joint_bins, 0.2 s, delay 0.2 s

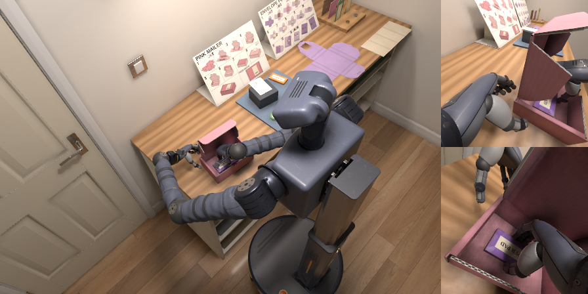R joints 30 7 -67 97 -5 -92 73, 457 43 839, 0 0 -100, 99 -11 0, 54, tips 14 11 124, 21 80 125, 4 80 125, -13 80 122, -28 77 109. L joints 47 33 -57 62 110 -67 -32, 535 125 877, -50 -41 -77, -63 78 0, 72, tips 15 -4 124, 21 -90 125, 4 -90 126, -13 -91 121, -27 -93 108. Torso joints 770. Base. Camera -248 535 2184, 48 -33 -82, -68 -73 -11

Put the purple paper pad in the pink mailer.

128 128 128 128 128 128 128 173 128 127 128 128 131 128 128 131 128 128 131 128 128 132 128 128 128 128 128 128 128 128 191 128 128 128 128 128 128 128 128 128 128 128 128 128 128 128 128 128 128 128
